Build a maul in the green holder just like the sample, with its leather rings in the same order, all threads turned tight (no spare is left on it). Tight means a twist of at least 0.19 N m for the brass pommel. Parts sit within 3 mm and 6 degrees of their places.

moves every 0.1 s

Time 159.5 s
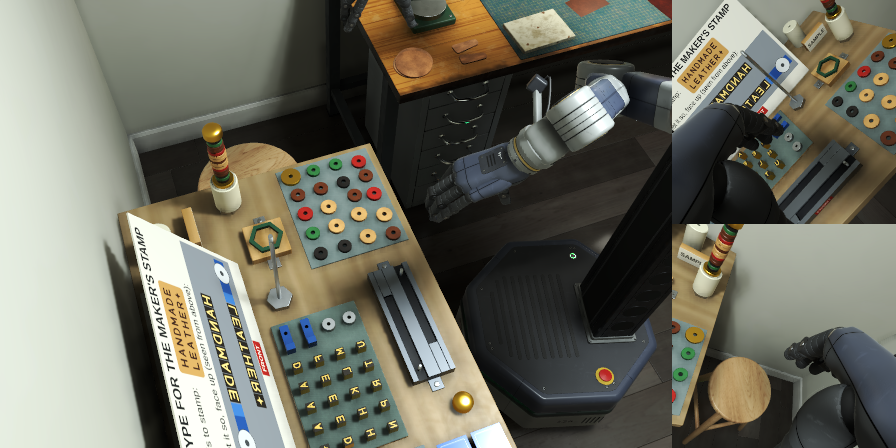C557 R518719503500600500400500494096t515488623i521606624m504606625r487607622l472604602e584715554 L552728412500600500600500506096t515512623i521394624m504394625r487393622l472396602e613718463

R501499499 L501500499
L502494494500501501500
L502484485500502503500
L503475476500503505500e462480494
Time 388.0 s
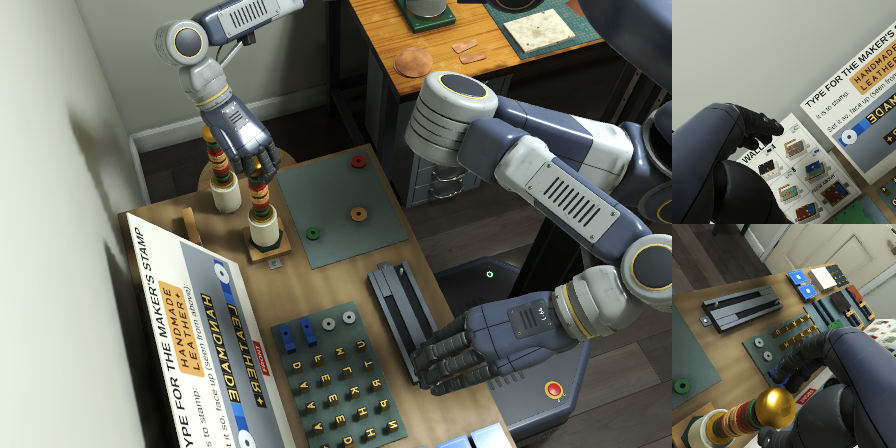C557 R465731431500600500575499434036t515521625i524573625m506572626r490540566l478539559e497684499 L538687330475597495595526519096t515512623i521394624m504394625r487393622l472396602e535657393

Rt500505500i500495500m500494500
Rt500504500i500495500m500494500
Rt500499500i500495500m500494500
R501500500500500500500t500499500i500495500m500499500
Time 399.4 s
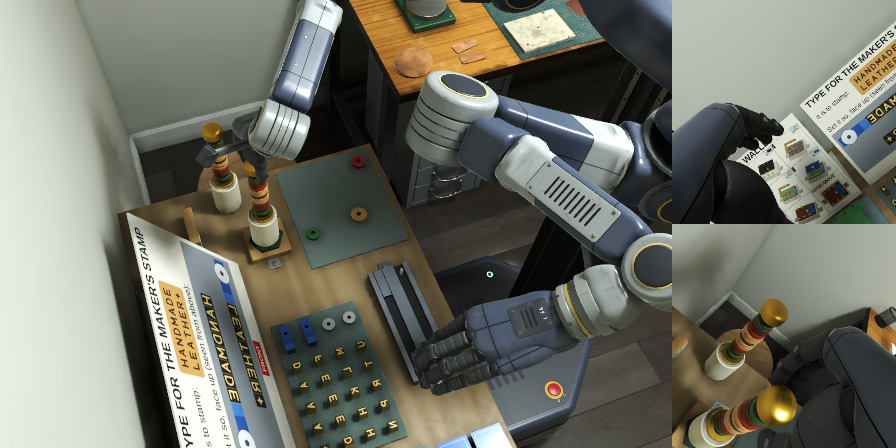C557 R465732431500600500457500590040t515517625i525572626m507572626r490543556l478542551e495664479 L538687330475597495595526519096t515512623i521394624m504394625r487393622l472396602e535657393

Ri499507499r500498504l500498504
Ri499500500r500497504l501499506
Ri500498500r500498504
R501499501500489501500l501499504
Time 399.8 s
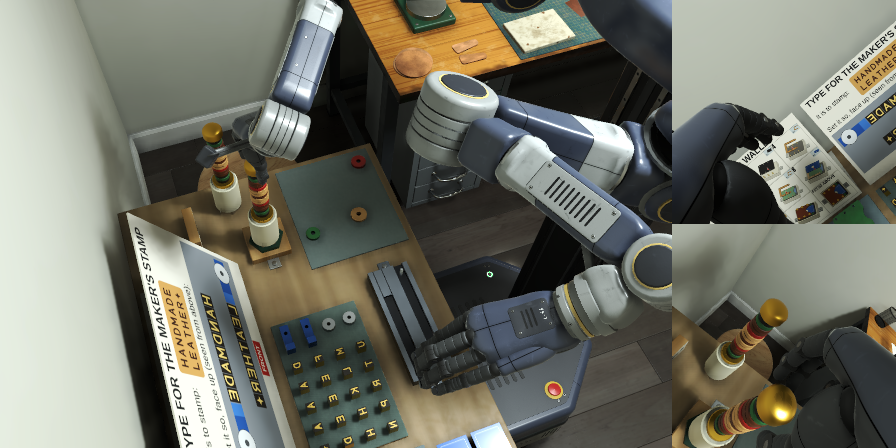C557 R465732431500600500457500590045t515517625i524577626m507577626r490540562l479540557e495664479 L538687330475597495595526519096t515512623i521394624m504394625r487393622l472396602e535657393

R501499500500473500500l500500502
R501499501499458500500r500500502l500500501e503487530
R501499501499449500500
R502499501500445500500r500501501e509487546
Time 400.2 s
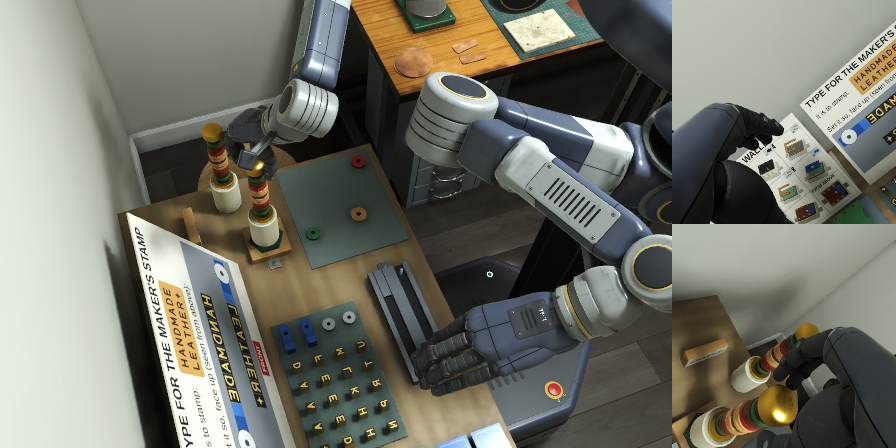C557 R465732431500600500415500552045t515517625i524577625m507577626r490539565l479539559e496660492 L538687330475597495595526519096t515512623i521394624m504394625r487393622l472396602e535657393

R502499501500444500500r500501501
R501499501499445500500e516495551
R501499500499447500500
R501499500499452500500
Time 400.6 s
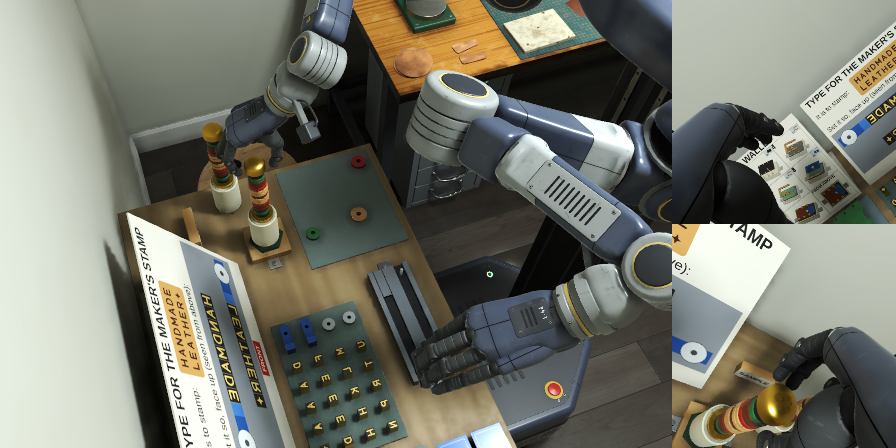C557 R465732431500600501404501473045t515517625i524577625m507577626r490540566l479539559e502657513 L538687330475597495595526519096t515512623i521394624m504394625r487393622l472396602e535657393

R501499499499460500500
R500499499499465500500e509515522
R500499500499466500500
R500499500499467500500
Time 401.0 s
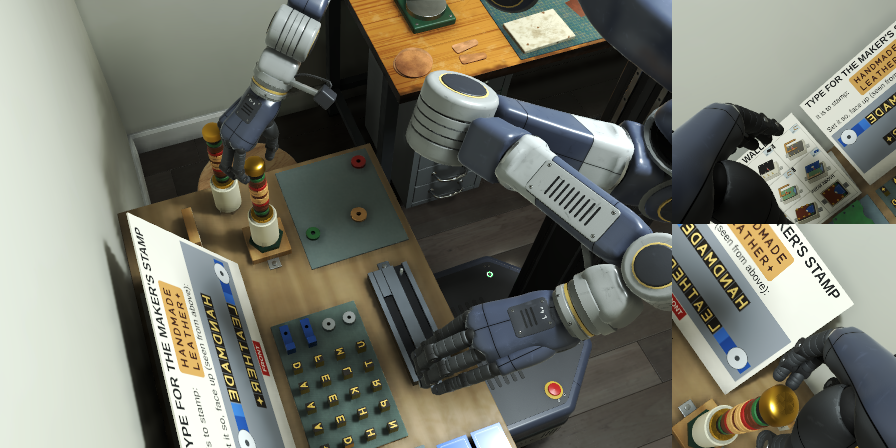C557 R465732431500600501434501425045t515517625i524577625m507577626r490540566l479539559e507663523 L538687330475597495595526519096t515512623i521394624m504394625r487393622l472396602e535657393

R501499500499467500500
R501499500500466501500e499546502
R501499500500461501500e496560491
R502500500500456500500e491553477
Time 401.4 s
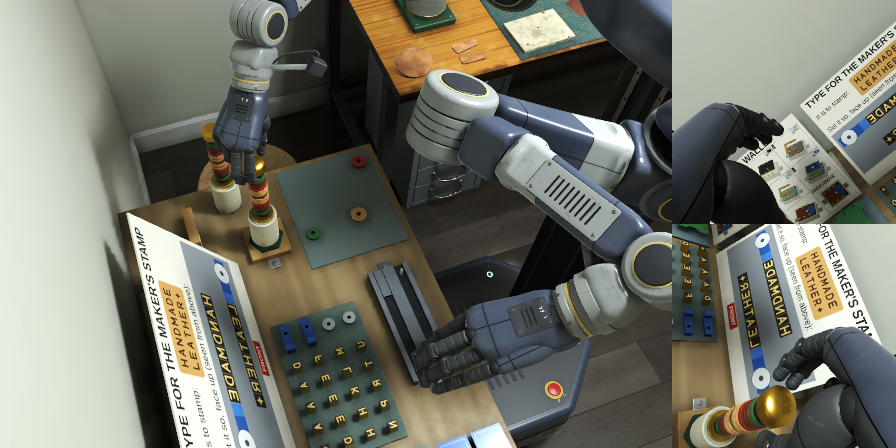C557 R465732431500600500480500402045t515517625i524577625m507577626r490540566l479539559e506681524 L538687330475597495595526519096t515512623i521394624m504394625r487393622l472396602e535657393

R502501500500452500500
R501500500501447500500
R501499499501448500500
R502499499500455500500e482484455
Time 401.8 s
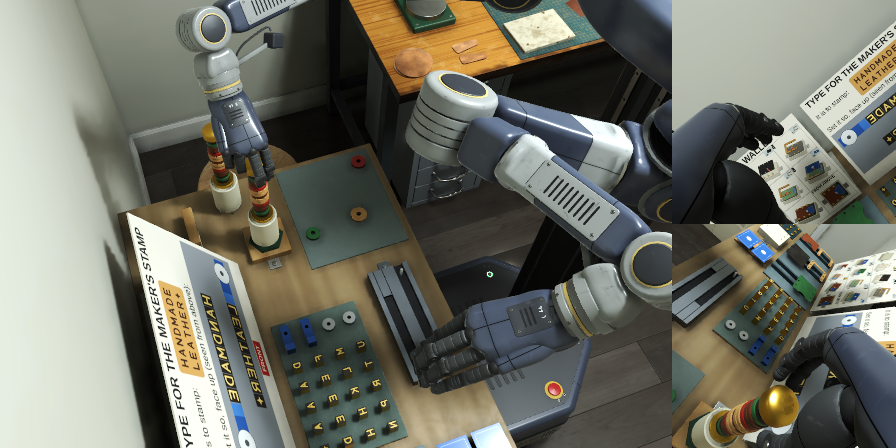C557 R465732431501600500553500415045t515517625i524577625m507577626r490540566l479539559e499688507 L538687330475597495595526519096t515512623i521394624m504394625r487393622l472396602e535657393

R502498499500468501500t500505500i500495500m500494500
R501498500500485501500
Rt500505500i500495500m500494500
Rt500505500i500495500m500494500
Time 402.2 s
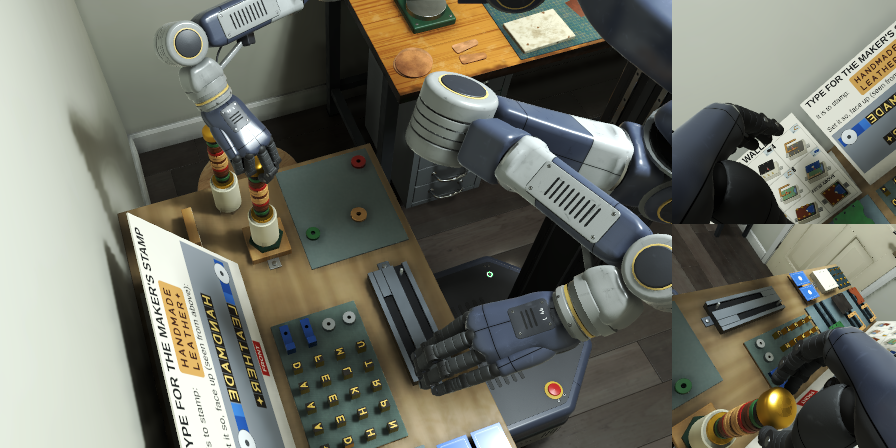C557 R465732431500600499575499434035t514521625i524572625m507571626r490540566l479539559e497685499 L538687330475597495595526519096t515512623i521394624m504394625r487393622l472396602e535657393

Rt501500500i500495500m500494500
Ri500495500m500494500
Ri500495500m500500499
Ri500495500
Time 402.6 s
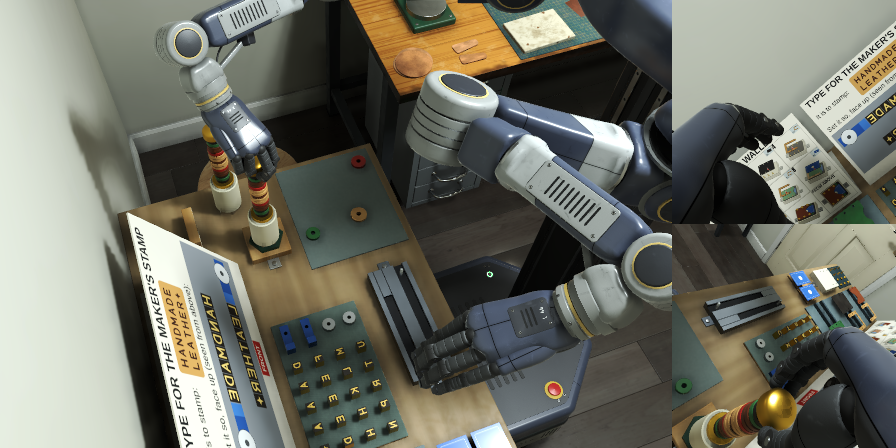C557 R465732431500600500575499434031t515520625i524566625m507567626r490540566l479539559e497685499 L538687330475597495595526519096t515512623i521394624m504394625r487393622l472396602e535657393

Rt500504500i500499500m499497499
R501499501t500509499i499498499m499494499r500500499l500500499
Rt501511498i499497499m500493499r500500497l500500497
Ri499495498m500494498l501500497
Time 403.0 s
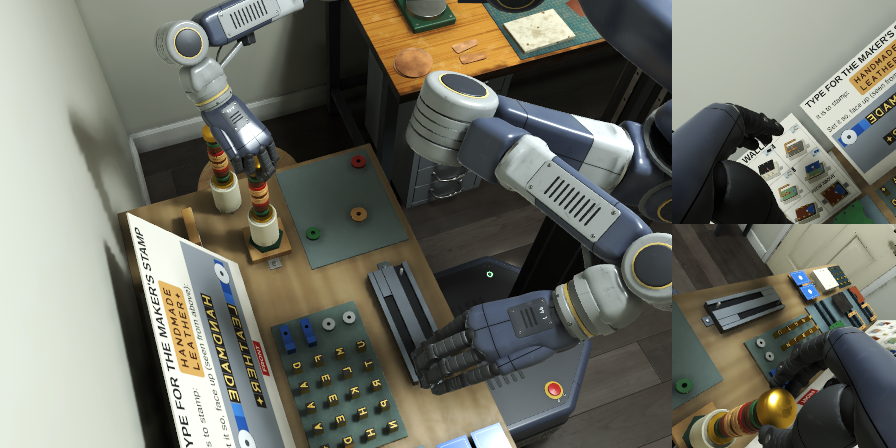C557 R465732431500600500575500434029t515522625i524566625m506566626r490540564l478539557e497685499 L538687330475597495595526519096t515512623i521394624m504394625r487393622l472396602e535657393

R501500500500506500500t501511498m500493498r500500497
R501500500501520500500r500500497l501501498
R502500501501534501500l500500498e511505534
R501500501500543501500t501512498i499495499r500500497l500500498
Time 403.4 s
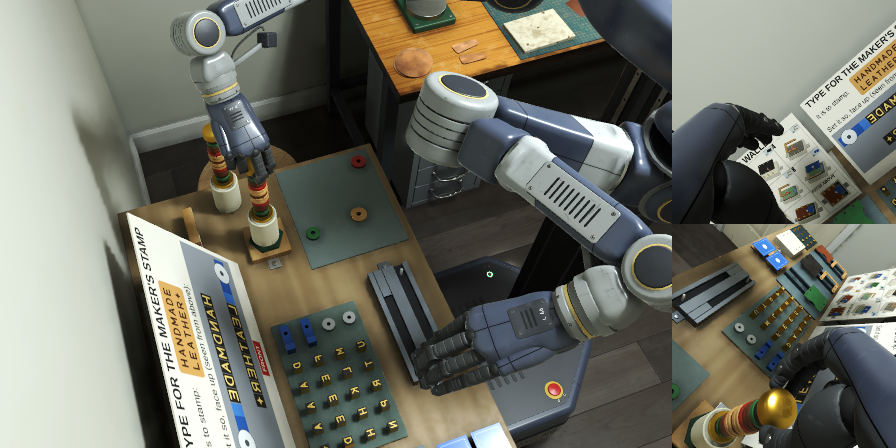C557 R465732431500600501546501411029t514522625i524565625m506566626r490540561l479540555e499686507 L538687330475597495595526519096t515512623i521394624m504394625r487393622l472396602e535657393

R501499501499548500500t502514497i499494499m500492497r500500497l500500498e518501541
R501500501499549500500t502515497l500501498
R501500500500547500500r500501498l500501498
R502499500500542500500e510481520
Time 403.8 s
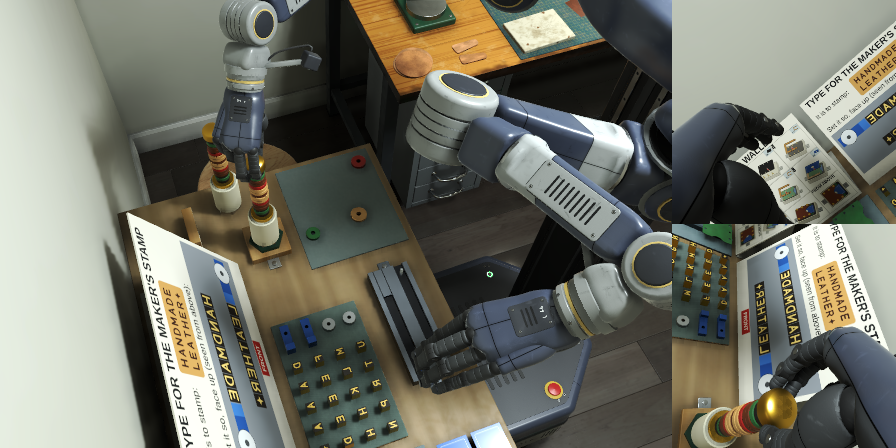C557 R465732431500600500477500403028t514522625i524565625m507566625r490541558l479541552e506685523 L538687330475597495595526519096t515512623i521394624m504394625r487393622l472396602e535657393

R502500500500539500500
R502500500500538500500m499491497r499501499l500501499e501481504
R502500500500537500500
R501500500500538500500
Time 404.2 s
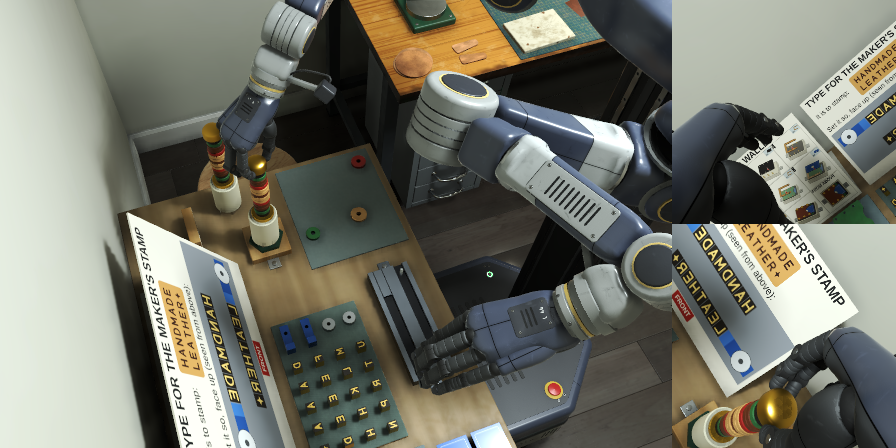C557 R465732431500600500429500430028t514522625i524565625m506566625r490542557l478542551e507676526 L538687330475597495595526519096t515512623i521394624m504394625r487393622l472396602e535657393

R501500500501541500500r500501499
R501500499501544500500
R501500499500547500500
R501500499500550500500e480501456
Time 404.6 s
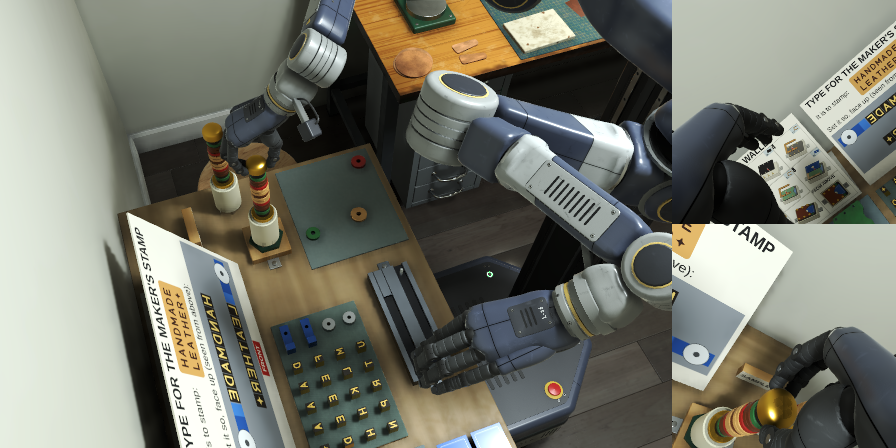C557 R465732431500600499401500490028t514522625i524565625m506566625r490542556l478542551e501675515 L538687330475597495595526519096t515512623i521394624m504394625r487393622l472396602e535657393

R501500500501551500500
R502500500501551500500e485505449
R503500499501551499500e489504450
R503500500501550499500e493488450 Le500501500
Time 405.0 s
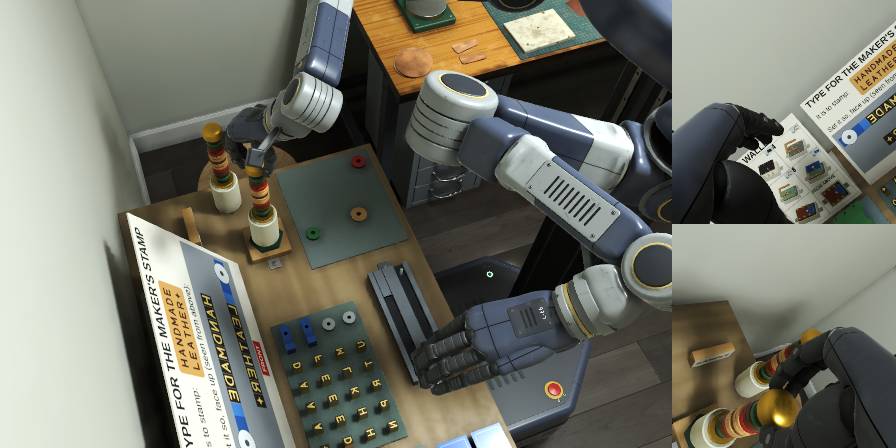C557 R464732431500600500421500561028t514522625i524565625m506566625r490542556l478542551e495676495 L538687330475597495595526519096t515512623i521394624m504394625r487393622l472396602e535657393

R503500500501545499500e497475458
R502500500500537500500e500476465
R502499500500524500500e501486477
hold
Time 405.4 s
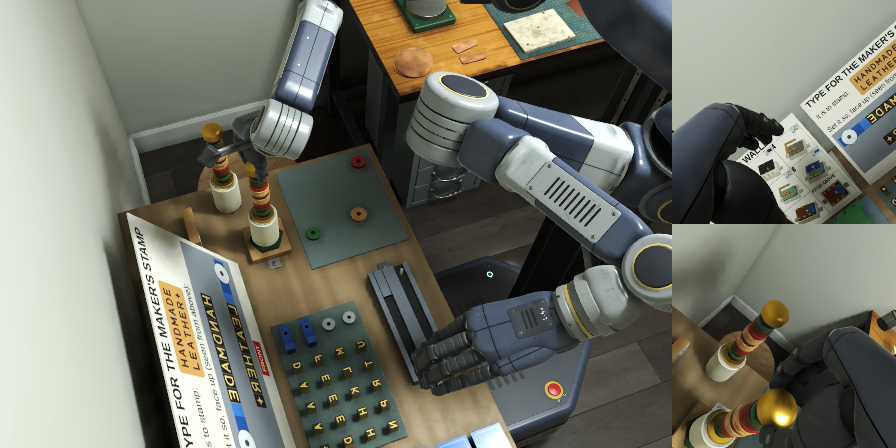C557 R465732431500600500457499590028t514522625i524565625m506566625r490542556l478542551e495667481 L538687330475597495595526519096t515512623i521394624m504394625r487393622l472396602e535657393

hold
hold
hold
Lm500503500
Li498500500m500520498r500513502l500503502
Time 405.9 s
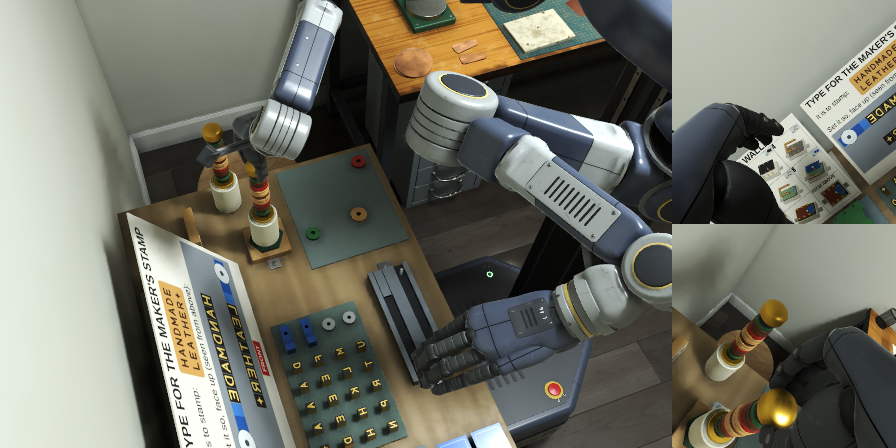C557 R465732431500600500456500590028t515522625i524565625m506566625r490542556l478542551e495667480 L538687330475597495595526519096t515512623i521394624m504396625r487394622l472396602e535657393

Li496500500m500547483r500540494l502524507
R501500500500501500500 Li495500500m502555459r502561468l506556494
Lm502539454r503550450l507561465
Li498500500m502515468r502524457l504537454
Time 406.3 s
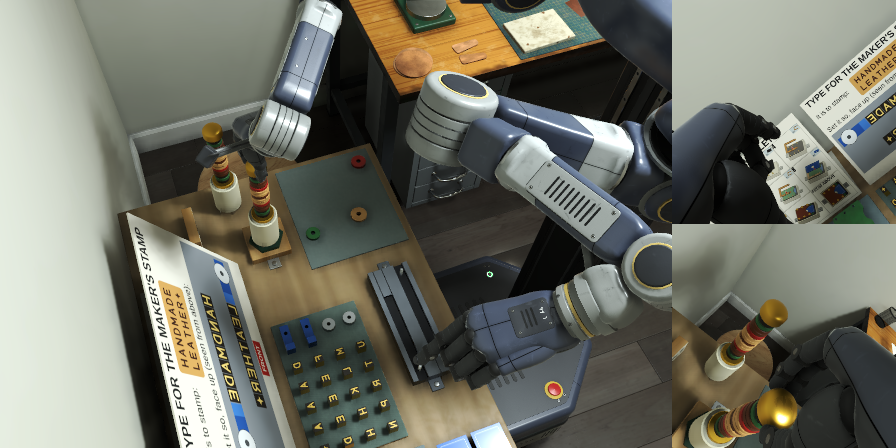C557 R465732431500600501457499590028t514522625i524565625m506566625r490542556l478542551e495667480 L538687330475597495595526519072t515512623i516396624m506455582r490459582l478460584e535657393

Lr501505479l501509465
Lm500500496l500500488
Rt502513497m500492497r500501500 Lr500500495l501499495
Rt501506499i500498499m500496499 Lr500499495
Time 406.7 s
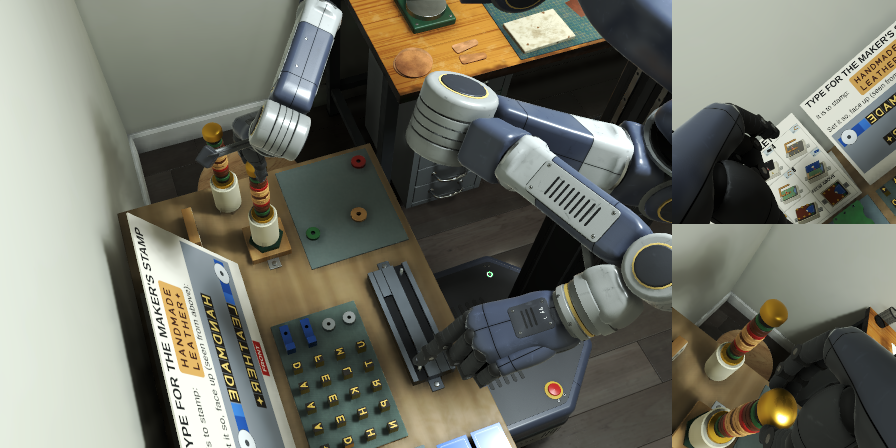C557 R465732431500600501457499590028t515522624i524565625m506566625r490543556l478542551e495667480 L538687330475597495595526519072t515512623i515394624m506456574r490460569l479462561e535657393

Rt500499500i500501500m500501500r500499500 Lr500500498
Rt500498500i500502500m500502500r500499500 Lr500500498
Rt500497500i500503500m500503500 Lr500500499
Rt500496500i500504500m500504500
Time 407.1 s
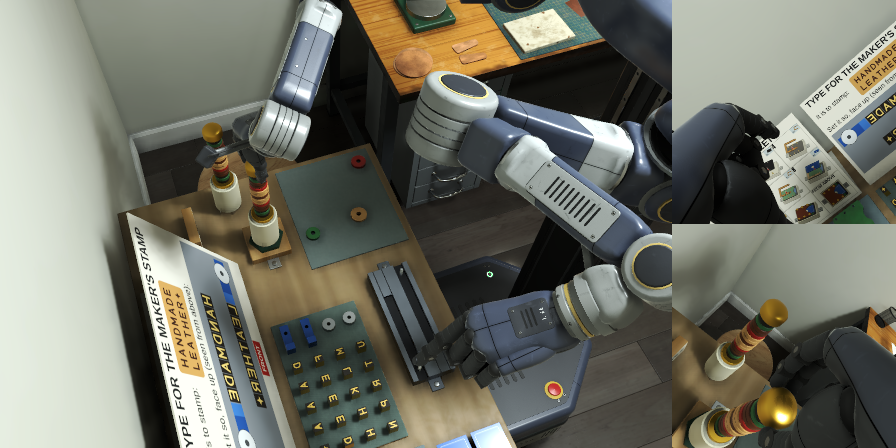C557 R465732431500600500457500590034t514519625i524568625m506569626r490542556l478542551e495667480 L538687330475597495595526519072t515512623i515394624m506456574r490460566l479461560e535657393

Rt500495500i500509500m500509500r500499502l500499501
Rt501498500i500509500r500499506l501498505
Ri500506500m500505500l500499504
Rt500501500i500501500m500501500l500499502
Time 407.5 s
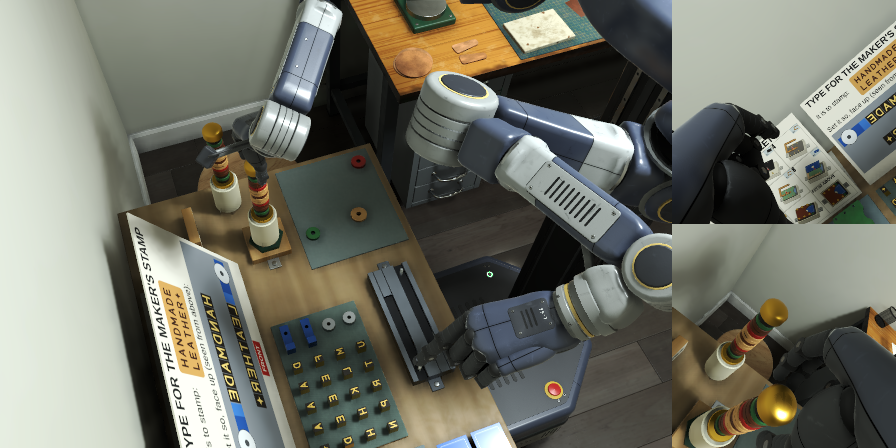C557 R465732431500600500457500590046t515516625i524577625m506577626r490541562l478540555e495667480 L538687330475597495595526519072t515512623i515394624m506456574r490460566l479461560e535657393

R501499501500499500500t500501500r500500502l501498503
R501499500499488500500r500500502e501488504
R501499500499473500500r500500502e503478516
R501499502500459500500r500500502l500500501
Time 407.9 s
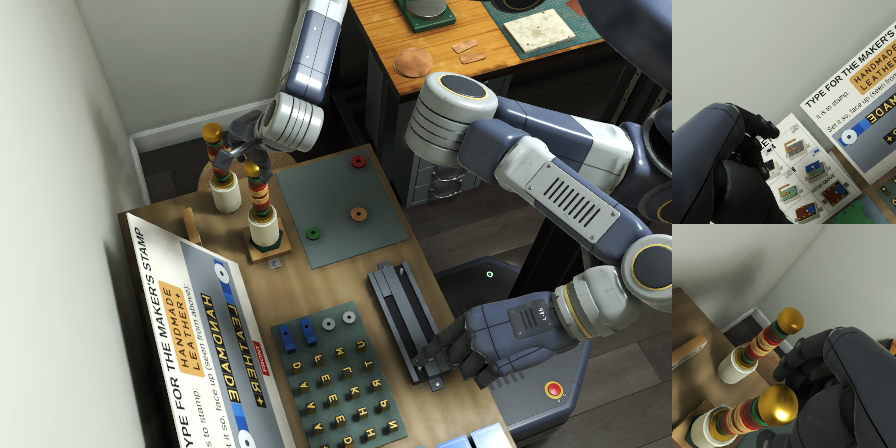C557 R465732431500600500434500575044t515517625i524577625m506577626r490541564l479538558e495662483 L538687330475597495595526519072t515512623i515394624m506456574r490460566l479461560e535657393

R502499502500450500500r500500502l500501501
R502499501500445500500
R501499501500444500500l500501501e512495551
R501499500499445500500e516496551
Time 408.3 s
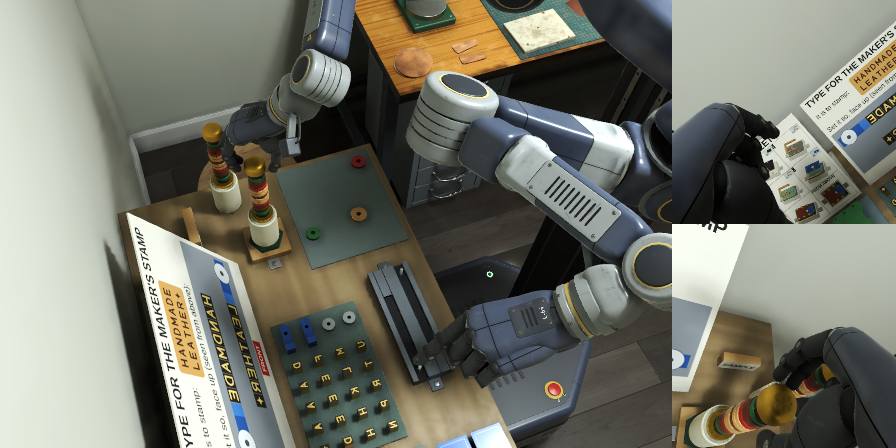C557 R465732431500600501400500502044t515517625i524576625m506577626r490541566l479539559e499658503 L538687330475597495595526519072t515512623i515394624m506456574r490460566l479461560e535657393

R501499500499447500500l500500501
R501499500499453500500e516503537
R501499500499460500500
R500499500499465500500
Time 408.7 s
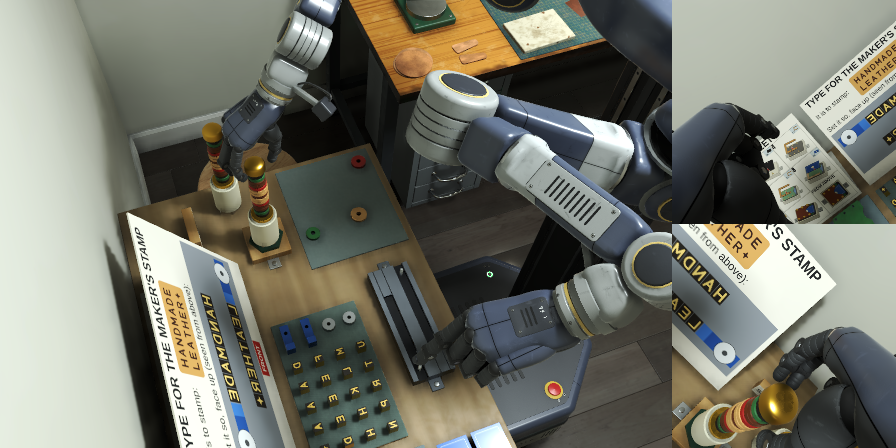C557 R465732431500600501421501439044t515517625i524576625m506577626r490541566l479539560e505658519 L538687330475597495595526519072t515512623i515394624m506456574r490460566l479461560e535657393

R500499500499466500500
R500499500499467500500
R500499499499468500500
R501499500499467500500e499546503
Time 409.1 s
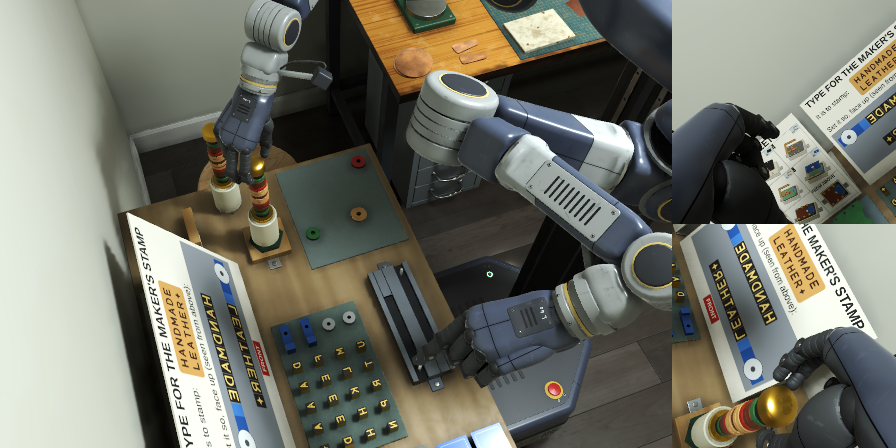C557 R465732431500600500459500409044t515517625i524576625m506577626r490541566l479539560e507667525 L538687330475597495595526519072t515512623i515394624m506456574r490460566l479461560e535657393

R501499500500463501500e496561493
R501500500500457501500e492557479
R502501500501452500500
R502501500501448500500
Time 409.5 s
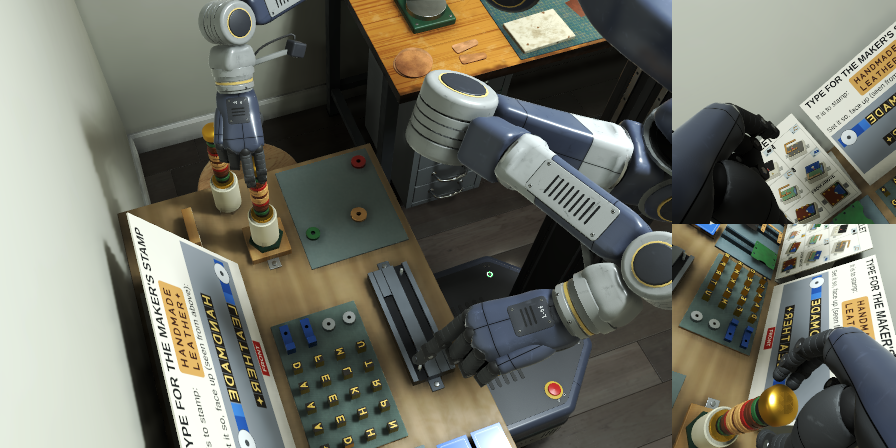C557 R465732432500600500524500403044t515517625i524576625m506577626r490541566l479539560e504688518 L538687330475597495595526519072t515512623i515394624m506456574r490460566l479461560e535657393

R501499499500448500500
R502499499500454500500e481486454
R502498499501466501500t500505500i500495500m500494500 L499502504502500500500t500494502i500506502e502497506
R501497500501483501500 L491508515507499501500t500488501i500511501e506490521
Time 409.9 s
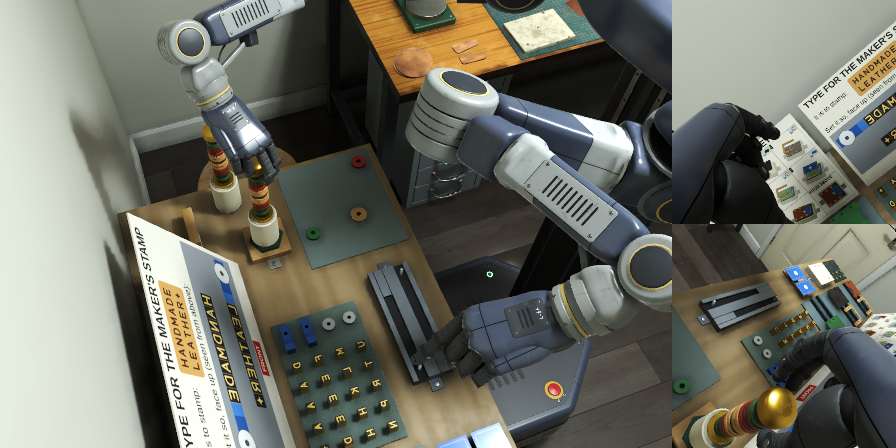C557 R465732431500600500574500433039t515519625i524574625m506574626r490541566l479539560e497685501 L537688331475597497595525520068t515509624i515398625m506456574r490460566l479461560e535657394

R501499501501501500500t500505500i500495500m500494500 L483515526511499503500i500512501e508491531
R501500502500518500500t500505500i500495500m500494500 L478520533514499503500t500489500i500511500
R501500502500532501500t500499500i500495500m500494500e511506533 L475522536515499503500t500489500i500512500
R501499501500543501500i500495500m500494500 L474523536516498503500t500488500i500512500e508511532
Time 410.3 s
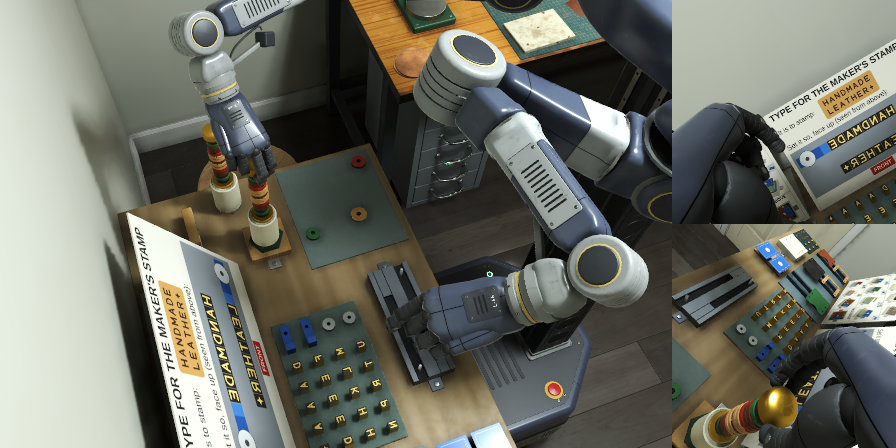C557 R465732431500600500548500413032t514521625i524568625m506568626r490541566l479539560e499686507 L526697346470594518593525527044t515494625i515415626m506456574r490460566l479461560e538655408

R501499500500549500500t500501500i499500500m500498499 L475523536516498503500t500496500i500503500e509513529
R501499499500549500500t501509498i499499499m500498498l500500499 L476522534516499503500i500501500e509508527
R501499499500547500500t502516497i499497499m500496498r500500497l500500498 L477521532515499503500t499500500i500502500e509509523
R502499499500543501500t502517496i500493498m499493497l501500497 L479520529514499503500t500493500i500508500m500500499r500500499l500500499
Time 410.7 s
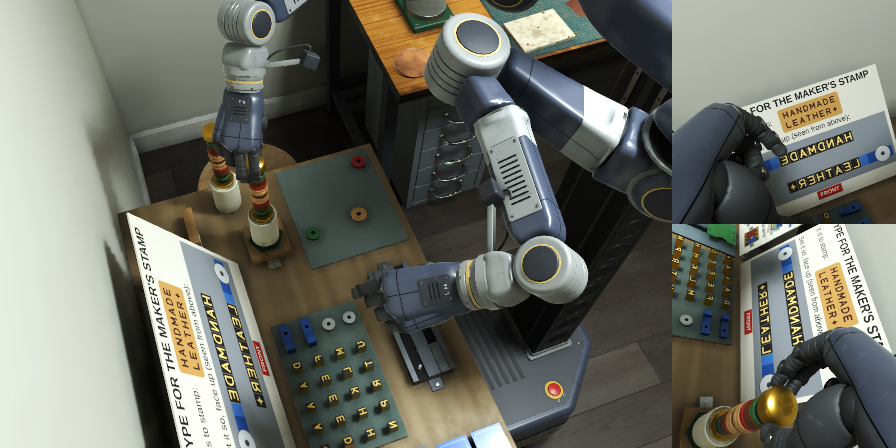C557 R465732431501600501479501402029t514524624i523568625m507568626r490541564l479539558e506684523 L514707362466586538592521534038t515491625i516419626m506456574r490460566l479461560e542660420

R502499499500540501500t502514497m499492497r500500497 L481518526512498503500t500496500i500502500m500501500r500499500l500499500
R502499499500538501500i499492498r500500497l501501497e502484504 L482517525512498503500i500502500l500499500
R501499500499537500500 L483518526512499502500i500497500m500500501l500500501
R501499500499538500500r500500497l500500498 L482518526512499502500
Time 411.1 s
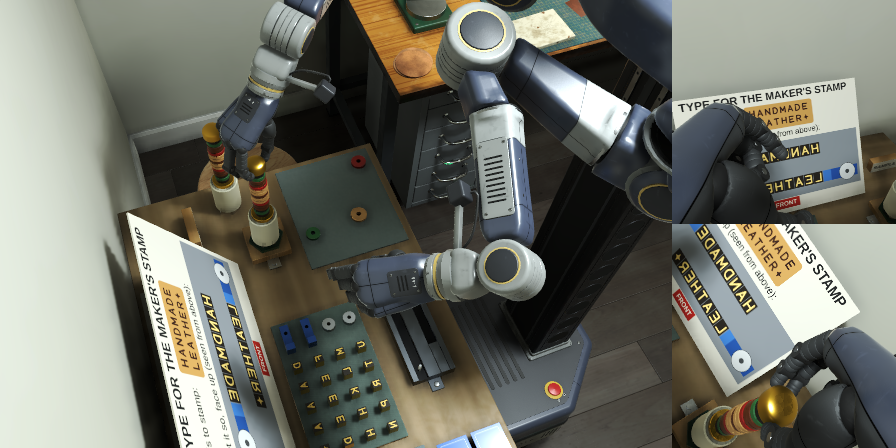C557 R465732431500600500430500429028t514524624i524568625m506568625r490541561l479540555e507677526 L505714374462576553590518540034t515487625i515421626m506457574r490459566l479461560e545661426

R501499499500540500500r500500497l500500498 L480519528512499503500r500501500e506499508
R502499498501544500500 L478521530513499503500e505499507
R501499499501547500500r500501497l500501498 L477522532515498503500e503502504
R501499499500549500500 L476523534516498503500e502504505
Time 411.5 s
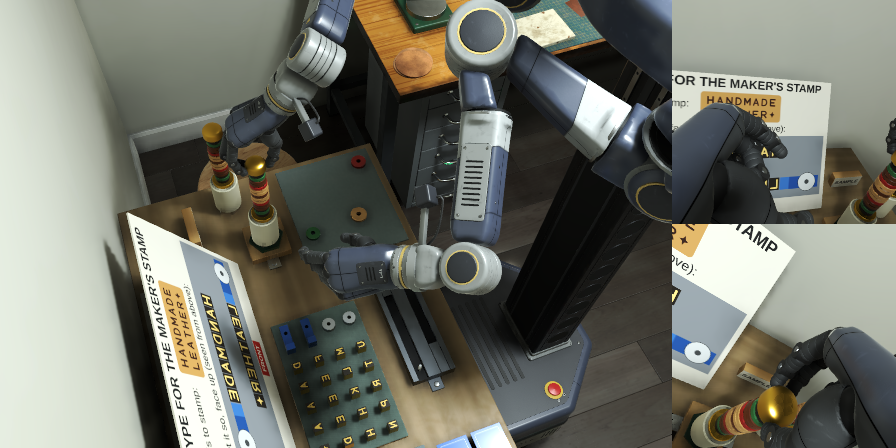C557 R465732431500600500401500488028t514524624i524568625m506567625r490541558l479540552e501674516 L494723388457561567588513545034t515487625i515419626m506456575r490460566l479461560e547661429

R501499499500551500500 L475524536516499503500e500506503
R501499499501551500500m500493498r499501499l500501499 L475524536516499503500e500514504
R502499499501551500500e488505449 L475524535516498503500e504526511
R503500500501551500500e492492452 L475525536515498503500e510538515
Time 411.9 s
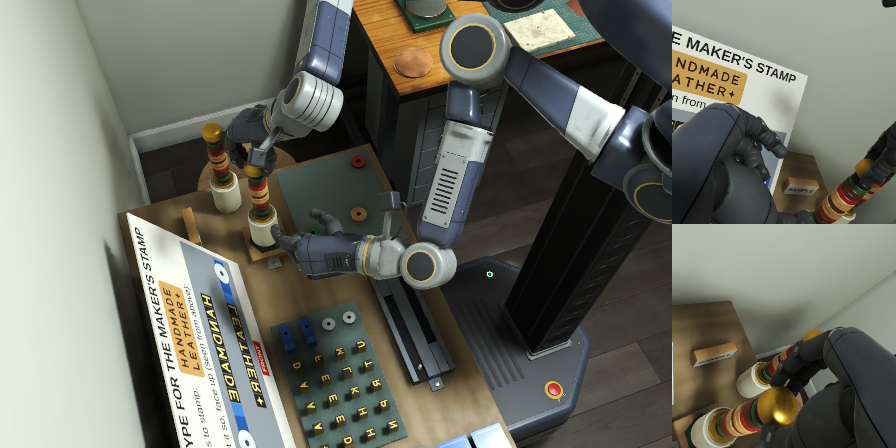C557 R464732431500600499420500560028t514524624i524568625m506567625r490542556l478541551e495675495 L482733405454541579587505549035t515487625i515419626m506456575r490460566l479461560e548668432

R503499500501546499500e496478456 L477523534514498503500e511539515
R502499500501538499500e500476464 L481520530513498503500e512537511
R501499500500525500500e501484476 L487513521509499502500e509526507
R502498500500511500500
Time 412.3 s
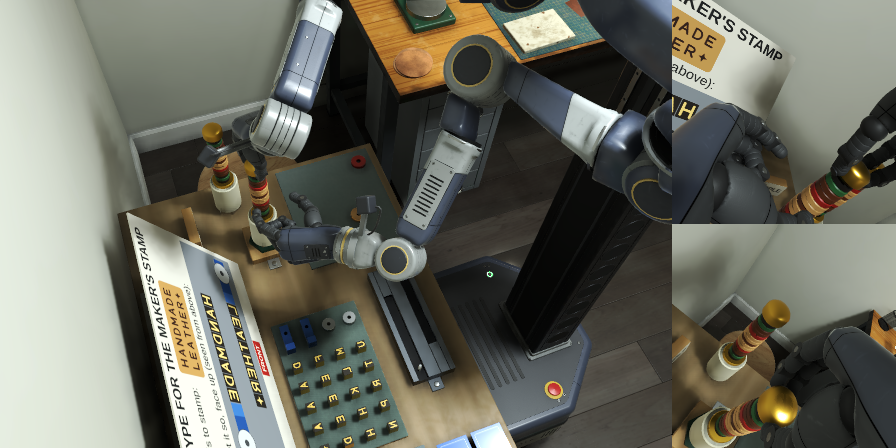C557 R465732431500600500457500590028t514524624i524568625m506567625r490542556l478541551e495667481 L474741416451526584586500550035t515487625i515419626m506456575r490460566l479461560e553682437

hold
R502499499 L502499499500500500500
hold
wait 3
L502498499
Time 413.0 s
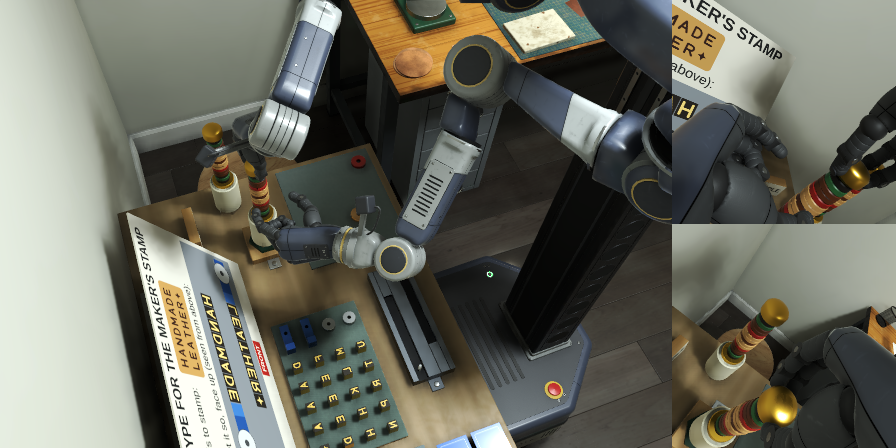C557 R465732431500600500457500590028t514524624i524568625m506567625r490542556l478541551e495667480 L474741416451526583586500550035t515487625i515419626m506456575r490460566l479461560e553683437

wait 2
Rr500501499
Rt501506499i499496499m500497499
Rt500499500i500501500m500501500r500499500
Rt500498500i500502500m500502500r500499500
Rt500498500i500503500m500503500
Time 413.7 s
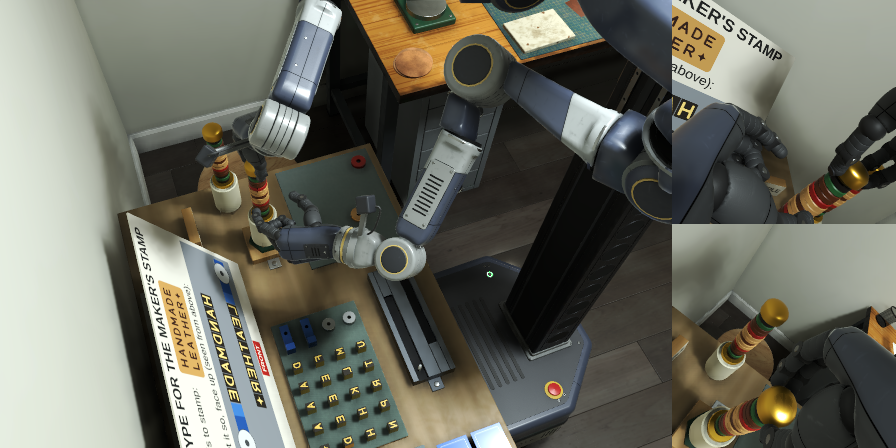C557 R465732431500600500457500590032t514522624i524570625m506569626r490542556l478541551e495667480 L474740416451526583586500550035t515487625i515419626m506456575r490460566l479461560e553683437

Rt500497500i500504500m500504500
Rt500495500i500506500m500507500r500499502l500499501
Rr500499506l500499503
Rl501497504
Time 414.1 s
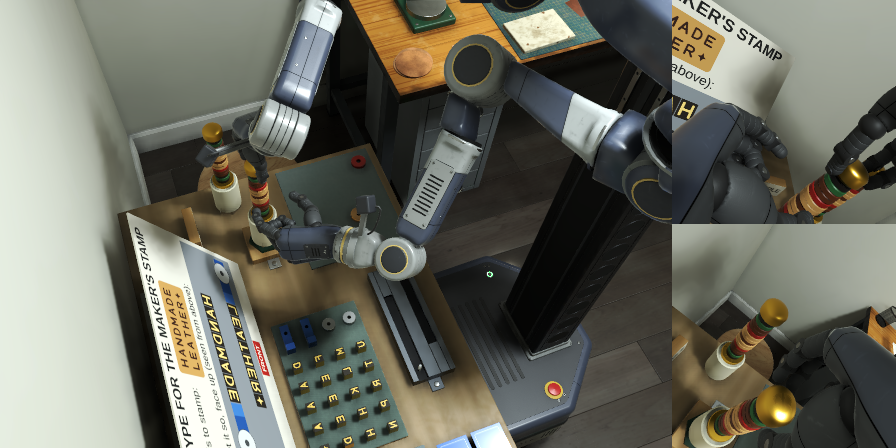C557 R465732431500600500457500590043t514517624i524575625m506576626r490541560l478540553e495667480 L474740416451526583586500550035t515487625i515419626m506456575r490460566l479461560e553683437

Rt501499500l501499505
Rr500500502
R501499500500490500500r500500502l500500503e501490503
R501499500500475500500r500500502e503479513
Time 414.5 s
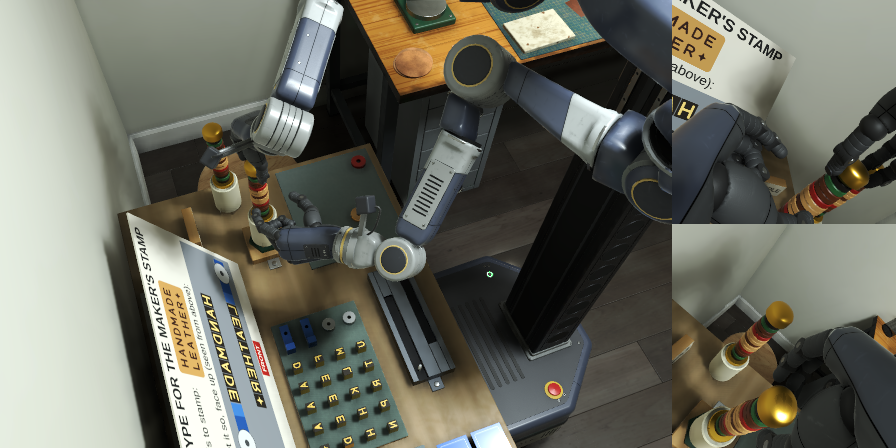C557 R464732431500600500447500585044t515517624i524576625m506576626r490541563l479539558e495665481 L474740416451526583586500550035t515487625i515419626m506456575r490460566l479461560e553683437

R502499500500461500500r500500502l500500502
R502499500500451500500r500500502 L502499500
R502499499500447500500
R502499499499445500500e511494550
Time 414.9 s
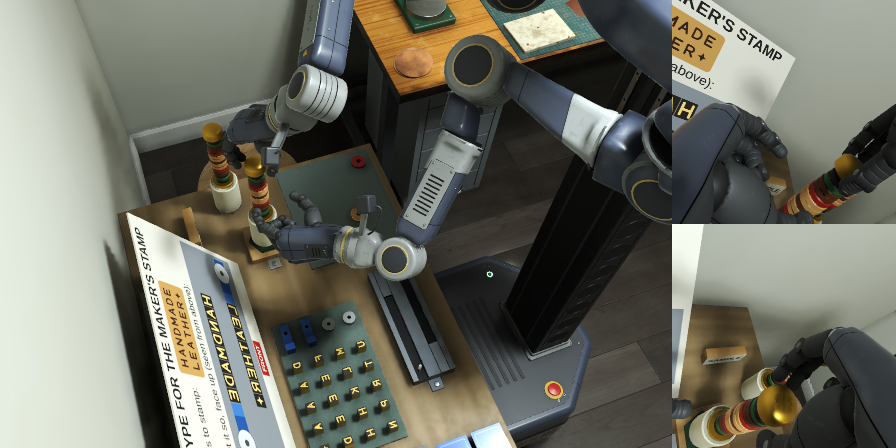C557 R465733431501600501404500527044t515517624i524576625m506576626r490541566l478539559e497659496 L474740416451526583586500550035t515487625i515419626m506456575r490460566l479461560e553683437

R502499499499445500500 L499501504e503505502
R502499500499445500500e518499550 L495503510e509511507
R502499500499450500500 L494504513e509510507
R501498500499459501500 L495503512
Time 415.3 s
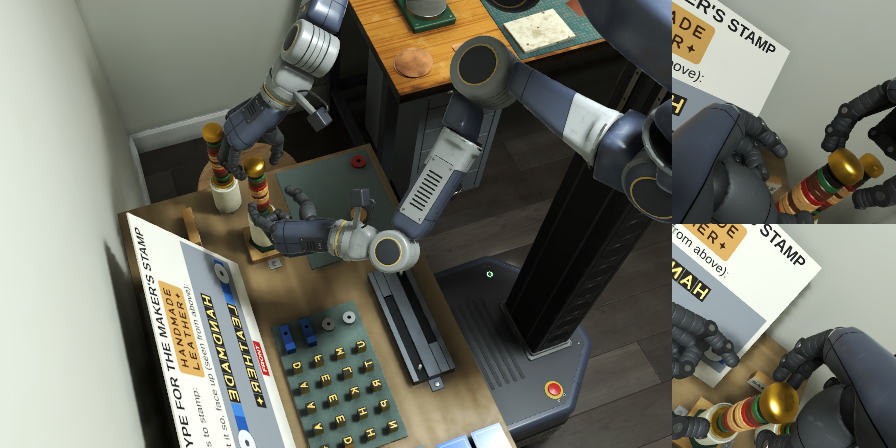C557 R465733431500600501412501452044t515517624i524576625m506576626r490541566l478539559e504657516 L472742420452526584586500550035t515487625i515419626m506456575r490460566l479461560e556686440

R501498499499465500500 L495502510e505506503
R500499498499467500500 L495502509e506506504
R500499499499467500500 L496503509e507508504
R501499500500468500500 L496503510e505506503
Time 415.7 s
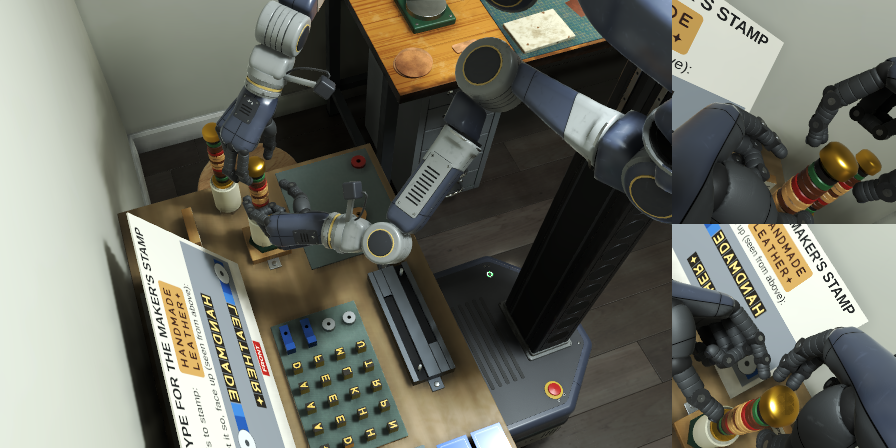C557 R465732431501600500446501416044t515517624i524576625m506576626r490541566l478539559e507662524 L469743424452526584586500550035t515487625i515419626m506456575r490460566l479461560e558689441

R501499500500467501500e499545506 L495502511e503503502
R502499500499466501500e497553499 L494503512
R502500500499467500500t500503500i500497500m500496500 L494503513t500497500i500503500
R502500499500478500500t500505500i500496500m500494500 L496502508t500495500i500505500
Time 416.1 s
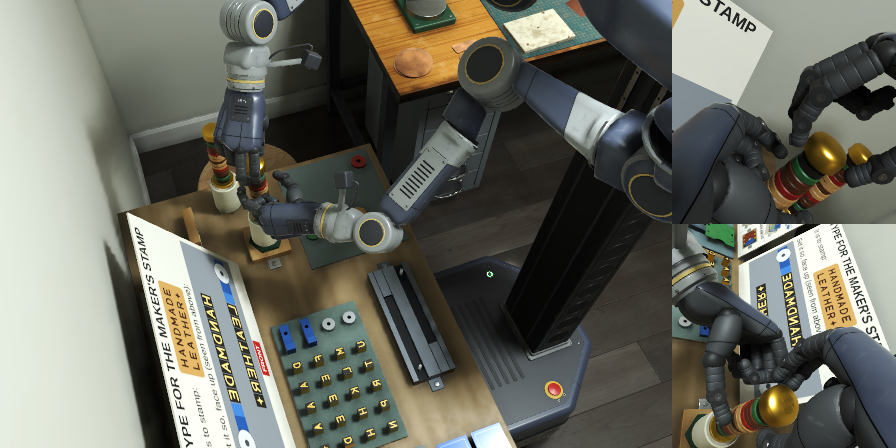C557 R465732431500600499491499400041t515518624i524574625m506574626r490541566l478539559e506680524 L466745430452526584586500550033t515486625i515421626m506456575r490460566l479461560e560689442

Rt500505500i500496500 L500501502
Rt500504500i500496500m500494500 L502499499t500496500i500505500
Rt500504500i500496500m500494500 Lt500496500i500505500
Rt500504500i500496500m500497500 Lt500496500i500505500
